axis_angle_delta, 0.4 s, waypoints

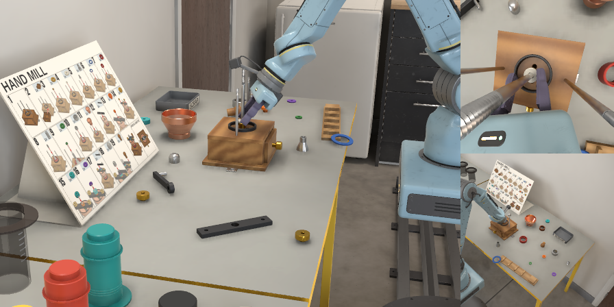R 559 114 861, 56 20 -80, 35 -94 1, 33. Base. Camera 232 1560 1312, 23 -91 -35, -97 -25 2

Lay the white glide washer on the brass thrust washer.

position: -1.1 -0.8 2.0; rotation: 0.68 0.73 0.09 0.1
base: 0.0 0.0 0.0
